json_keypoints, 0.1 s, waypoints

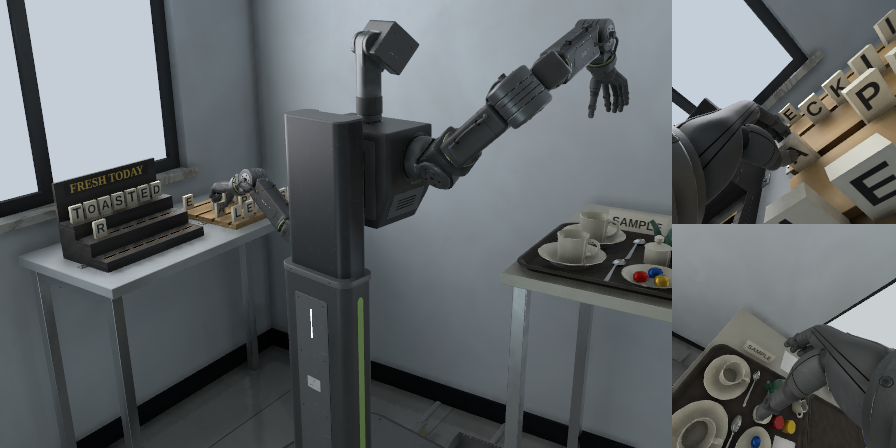R 360 -439 419, 0 0 -100, 100 0 0, 81, tips 13 -10 103, 18 89 104, 3 90 105, -11 90 102, -24 88 86. L 71 681 42, -7 46 -88, 13 -87 -47, 11, tips 13 -27 105, 20 -50 106, 6 -51 105, -8 -34 56, -18 -33 50. Base. Camera -1222 -1163 713, 67 67 -32, 70 -71 -3
{"right": {"points": [360.6, -439.2, 539.3, 310.1, -439.0, 419.4, 410.7, -439.0, 419.2], "thumb": [12.5, -10.4, 103.3], "index": [17.7, 89.0, 104.3], "middle": [3.3, 89.6, 105.3], "ring": [-10.5, 89.9, 102.2], "little": [-23.7, 87.8, 85.8]}, "left": {"points": [79.5, 625.8, 148.2, 72.7, 668.0, 35.0, 68.6, 694.9, 49.5], "thumb": [12.6, -27.2, 104.6], "index": [19.8, -49.9, 105.9], "middle": [5.6, -51.4, 105.2], "ring": [-8.0, -33.7, 55.7], "little": [-17.9, -33.2, 50.0]}, "base": [0.0, 0.0, 0.000]}

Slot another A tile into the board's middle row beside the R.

{"right": {"points": [359.5, -439.0, 539.7, 309.0, -438.9, 419.7, 409.6, -438.8, 419.6]}, "left": {"points": [79.6, 625.4, 143.5, 72.3, 672.3, 32.9, 69.6, 689.8, 42.3], "thumb": [12.6, -26.1, 104.6], "index": [19.7, -45.0, 105.7], "middle": [5.6, -46.4, 105.2], "ring": [-8.0, -33.7, 54.9], "little": [-17.9, -33.4, 49.7]}, "base": [0.1, -0.1, 0.000]}
